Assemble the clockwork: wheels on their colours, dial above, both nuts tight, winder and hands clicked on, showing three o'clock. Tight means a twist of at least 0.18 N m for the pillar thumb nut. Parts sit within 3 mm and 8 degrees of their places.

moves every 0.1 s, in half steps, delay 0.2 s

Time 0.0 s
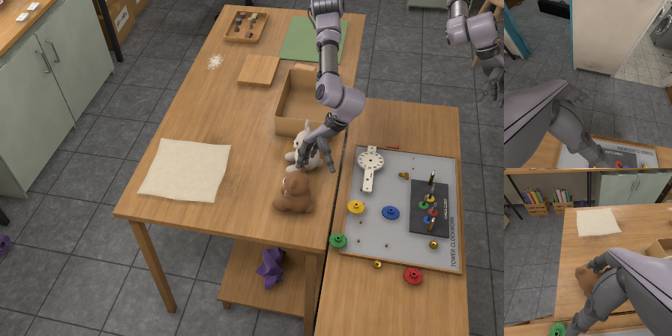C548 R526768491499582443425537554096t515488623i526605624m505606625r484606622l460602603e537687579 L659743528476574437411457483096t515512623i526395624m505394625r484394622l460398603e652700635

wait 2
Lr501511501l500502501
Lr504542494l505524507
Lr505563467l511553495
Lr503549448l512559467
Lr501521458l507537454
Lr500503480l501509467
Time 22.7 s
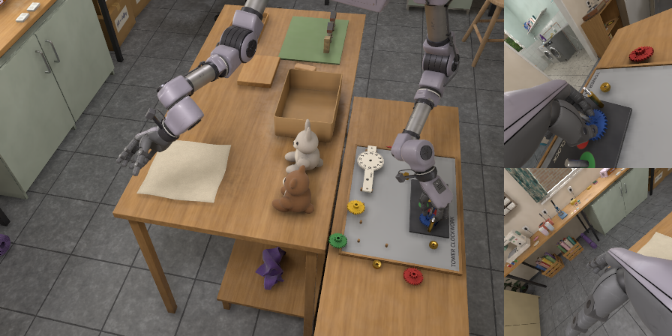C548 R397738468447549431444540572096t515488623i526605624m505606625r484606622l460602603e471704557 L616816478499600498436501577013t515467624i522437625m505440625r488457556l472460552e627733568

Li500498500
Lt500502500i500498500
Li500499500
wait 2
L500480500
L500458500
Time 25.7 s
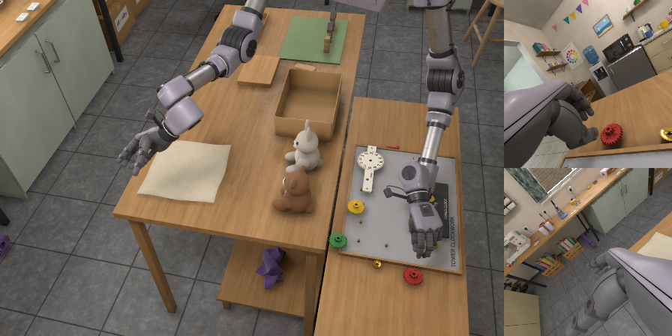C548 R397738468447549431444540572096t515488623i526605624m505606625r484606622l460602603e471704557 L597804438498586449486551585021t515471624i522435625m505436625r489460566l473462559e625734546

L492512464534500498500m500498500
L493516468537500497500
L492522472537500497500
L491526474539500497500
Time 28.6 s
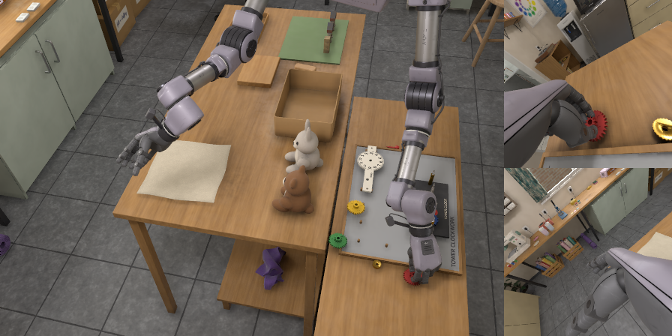C548 R397738468447549431444540572096t515488623i526605624m505606625r484606622l460602603e471704557 L595818428500600499487501599011t515467624i522440625m505441625r489460565l473462559e604732523

Lt502484495l500500498
Lm500508497r500500497l500500498
hold
Lt502483494m500507497r500499497l500499498
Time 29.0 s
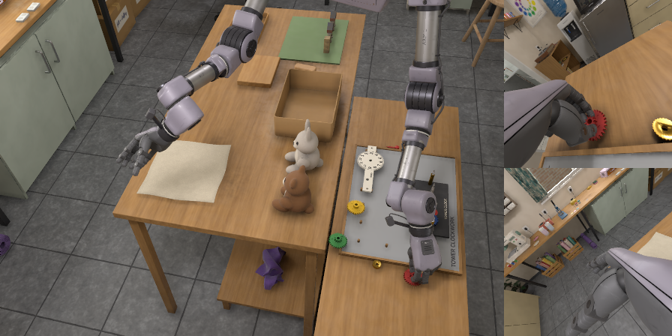C548 R397738468447549431444540572096t515488623i526605624m505606625r484606622l460602603e471704557 L595818428500600500487501599010t515466623i522440625m505441624r489460561l473462556e604732523

hold
hold
L500488500r500499499l500499498
L502472501
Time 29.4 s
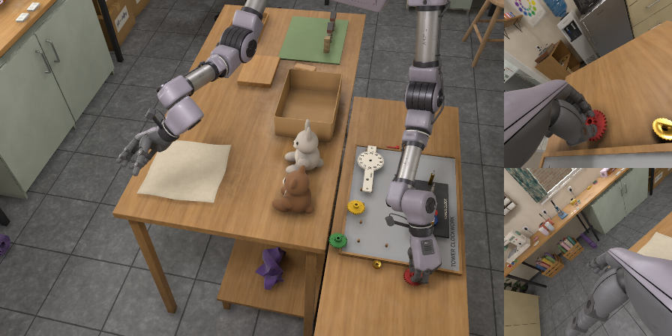C548 R397738468447549431444540572096t515488623i526605624m505606625r484606622l460602603e471704557 L595818428500600500487501599010t515466624i522441625m505442624r488459557l473461553e604732523

L505454507500492500500
L510442519500484500500r500499499l500499499
L518438540500476500500
L528440559500468500500
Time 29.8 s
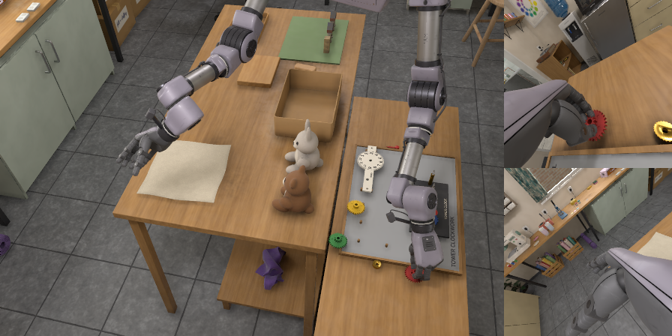C548 R397738468447549431444540572096t515488623i526605624m505606625r484606622l460602603e471704557 L595813429500600500484500599010t515466624i522441625m505442624r488458557l472461551e608733527

L533448568500462500500
L533458568500462500500
L533466568500462500500
L533474568500462500500
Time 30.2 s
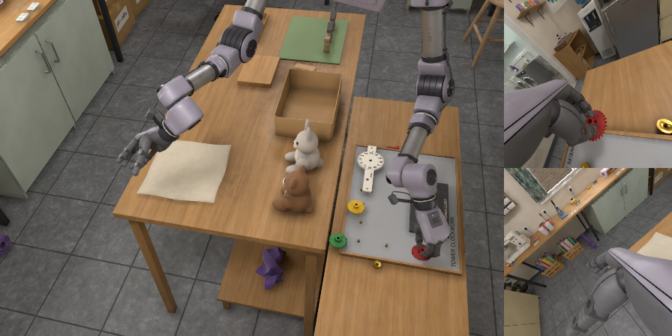C548 R397738468447549431444540572096t515488623i526605624m505606625r484606622l460602603e471704557 L601799442500600499460501592010t515466624i522441625m505442624r488458556l472460551e619735543

L533480566498464499500
L532482567500462500500
L533486571500462500500
L535490573500462500500
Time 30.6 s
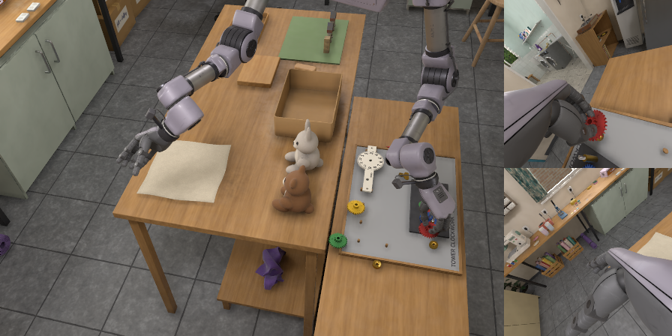C548 R397738468447549431444540572096t515488623i526605624m505606625r484606622l460602603e471704557 L608793457501600498436502577010t515466624i522441625m505442624r488458556l472460551e624735554

L537496574500464500500
L537502577500464500500
L533512571500468500500
L530522563500472500500
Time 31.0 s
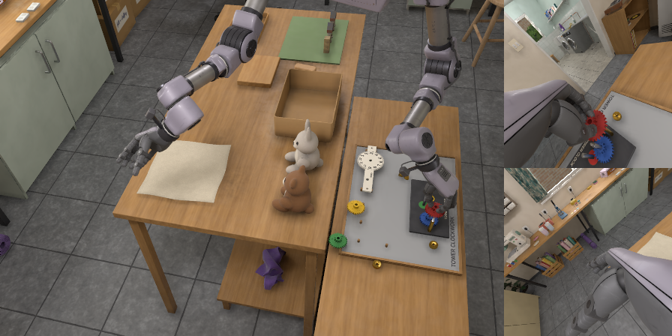C548 R397738468447549431444540572096t515488623i526605624m505606625r484606622l460602603e471704557 L615791473500600497417502556010t515466624i522441625m505442624r488458556l472460551e628733564

L522530545500480500500
L512534526500486500500
L503526508
L502518501501498498500
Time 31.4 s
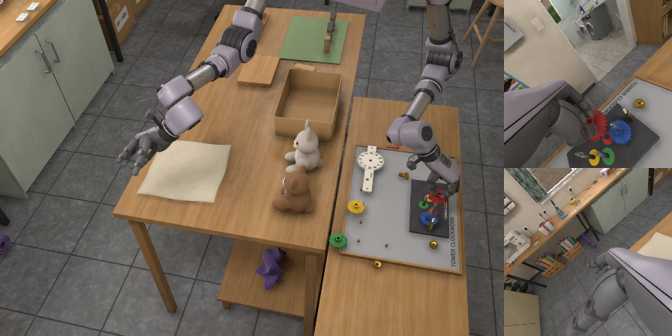C548 R397738468447549431444540572096t515488623i526605624m505606625r484606622l460602603e471704557 L621796485501600497408502540010t515466624i522441625m505442624r488458556l472460551e629732570

L500510500
hold
L500500500
hold
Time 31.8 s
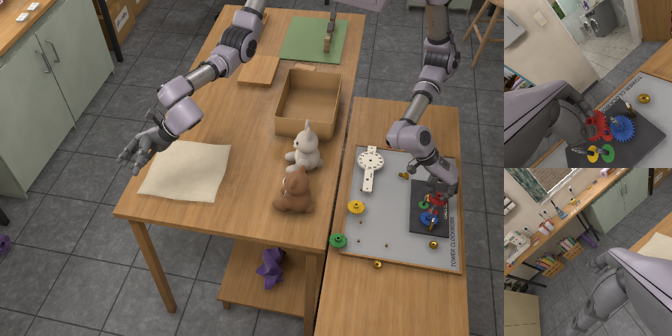C548 R397738468447549431444540572096t515488623i526605624m505606625r484606622l460602603e471704557 L621800486501600498408502538010t515466624i522441625m505442624r488458556l472460551e628733570

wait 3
L500502500499500502500
L500506500
L500510500500500503500
L498512499
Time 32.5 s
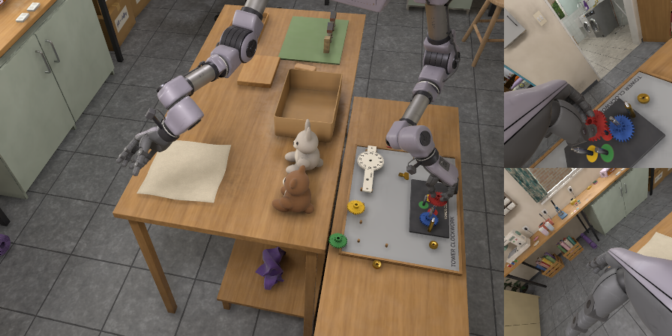C548 R397738468447549431444540572096t515488623i526605624m505606625r484606622l460602603e471704557 L621800486501600497408502538010t515466624i522441625m505442624r488458556l472460551e628733570

L500512500499500502500
L499508502
hold
Lt503482494m500506498r500499500
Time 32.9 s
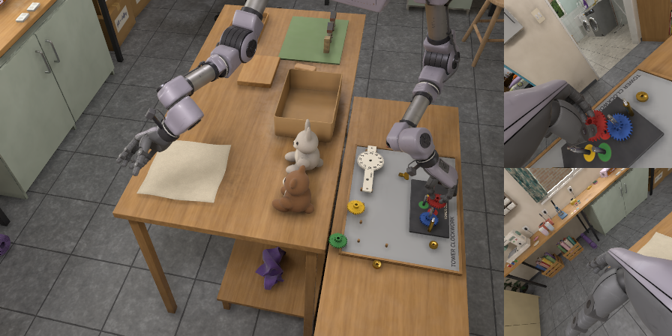C548 R397738468447549431444540572096t515488623i526605624m505606625r484606622l460602603e471704557 L621803486499600497408501538010t515466624i522441625m505442624r488458556l472460551e628733570

hold
hold
L500518500
L500536500
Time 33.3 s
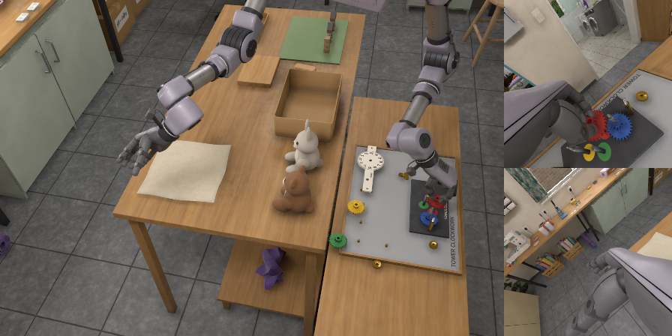C548 R397738468447549431444540572096t515488623i526605624m505606625r484606622l460602603e471704557 L621803486499600497408501538010t515466624i522440625m505441625r488457556l472460551e628733570

L500542500
L500540500
L500530500
L500520500
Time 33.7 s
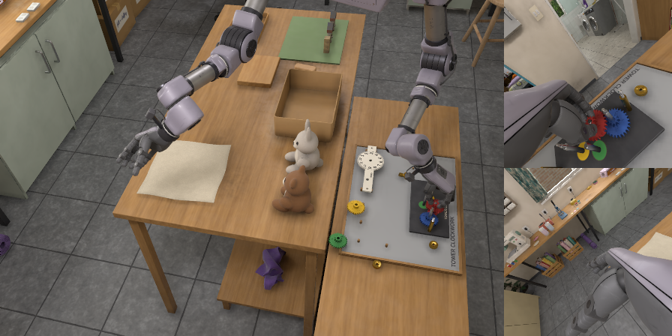C548 R397738468447549431444540572096t515488623i526605624m505606625r484606622l460602603e471704557 L621811486500600497408501538010t515466624i522440625m505441625r488457556l472460551e625734569

L500510500
hold
L500500500
hold
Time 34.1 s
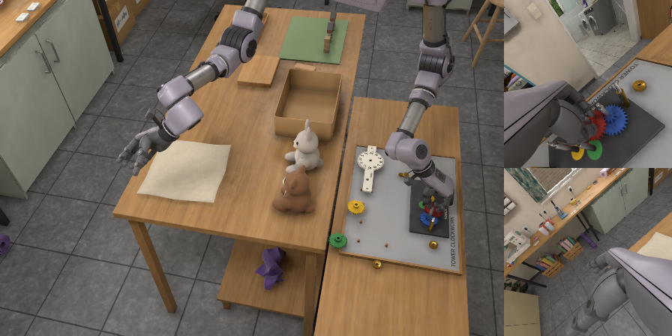C548 R397738468447549431444540572096t515488623i526605624m505606625r484606622l460602603e471704557 L621814486500600497408501538010t515466624i522440625m505441625r488457556l472460551e624734568

Lt501487496i499508498m500505498
Lt500495499i500503499m500502499
Lt500501500i500500499m500499500
Li500499500
Li500499500m500499500
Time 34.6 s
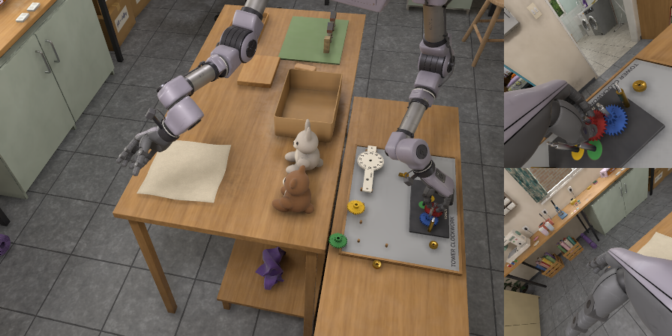C548 R397738468447549431444540572096t515488623i526605624m505606625r484606622l460602603e471704557 L621814486499600497408501538011t515467624i522440625m505441625r488457556l472460551e624734568

Lt500501500i500499500m500499500
Lt500502500i500497500m500497500
Lt500503500m500497500
Li500499500
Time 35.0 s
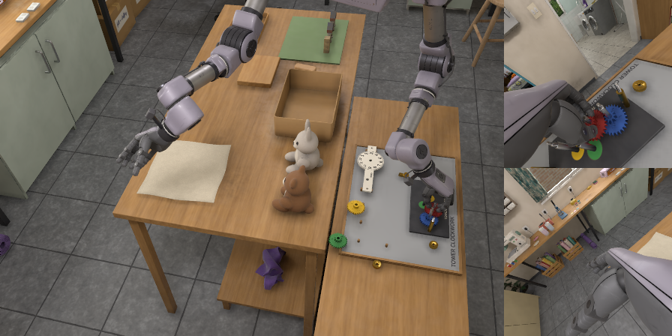C548 R397738468447549431444540572096t515488623i526605624m505606625r484606622l460602603e471704557 L621814486499600497408501538014t515468624i522438625m505439625r488457556l472460551e624734568

Lm500499500
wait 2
L500490500
L500480500
L500468500m500499500r500502503l500501503
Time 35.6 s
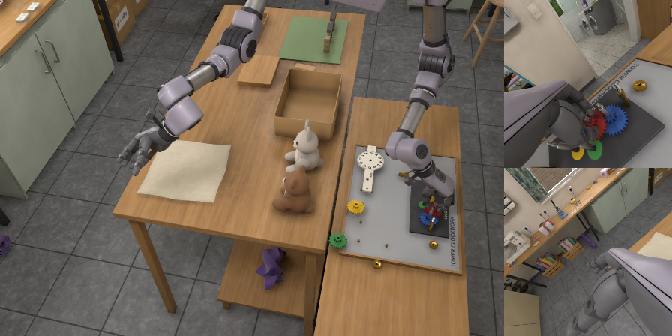C548 R397738468447549431444540572096t515488623i526605624m505606625r484606622l460602603e471704557 L621813486499600497408501538019t515470624i522436625m505437625r488457556l472460551e624734568

L498462499501502498500i500499500r500501505l500501504
L487452497501516493500r500501505l500501504
L467446492500532487500r500501505l500501504
L445452490498544487500r500501505l500501504
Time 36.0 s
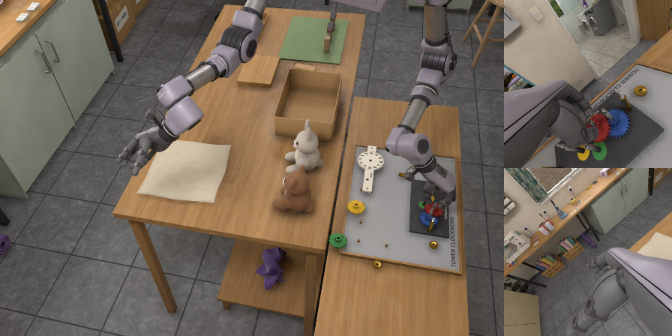C548 R397738468447549431444540572096t515488623i526605624m505606625r484606622l460602603e471704557 L621806485500600497408502540020t515470624i522436625m505436625r488458560l472461554e626733570

L428462485496556489500r500501504l500501504
L425474486495560490500
L425482486492560493500r500501501
L428490485491560498500
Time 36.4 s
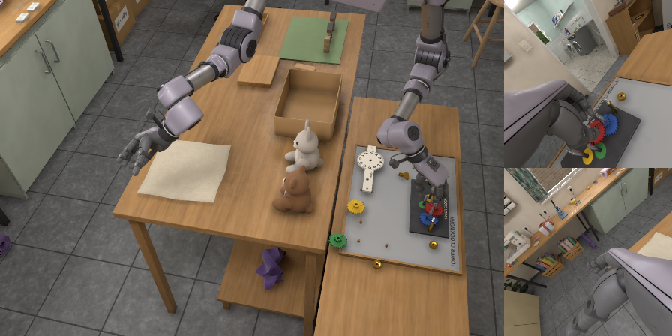C548 R397738468447549431444540572096t515488623i526605624m505606625r484606622l460602603e471704557 L609796483508599494429510569020t515471624i522435625m505436625r489459565l473462559e619734577

L428494485490562499500
L432496486489562498500
L434498488489562498500
L435500486489560498500
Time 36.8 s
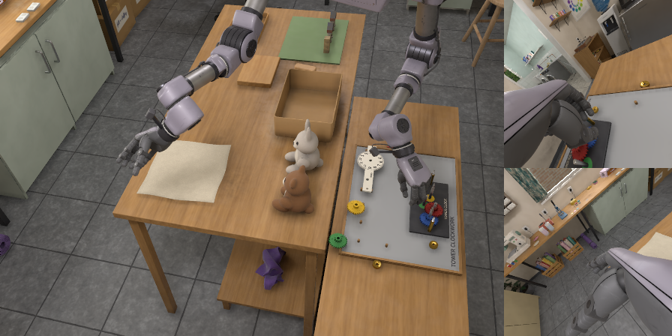C548 R397738468447549431444540572096t515488623i526605624m505606625r484606622l460602603e471704557 L595794479507599486461516591020t515471624i522435625m505436625r489460566l473462559e616733581

L434502485486560498500
L434504485487562497500
L432506484490562496500
L432508481490560496500
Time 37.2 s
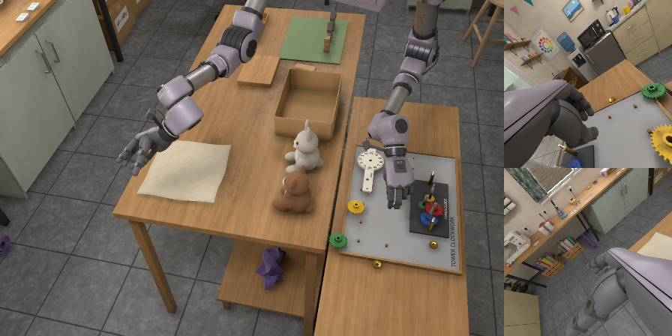C548 R397738468447549431444540572096t515488623i526605624m505606625r484606622l460602603e471704557 L579794475501596474510526596020t515471624i522435625m505436625r489460566l473462559e615733581

L433508482489556498500
L435512483487552500500
L429514481484552500500
L436516482483546501500
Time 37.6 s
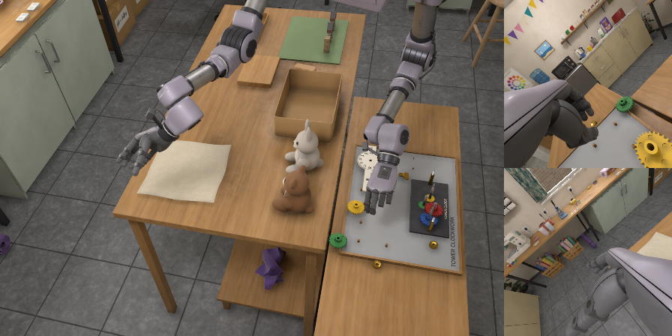C548 R397738468447549431444540572096t515488623i526605624m505606625r484606622l460602603e471704557 L566795472493595468545531583020t515471624i522435625m505436625r489460566l473462559e612735578

L448516484483538504500
L465518486486526504500
L479516490490518505500
L491510495495510503500
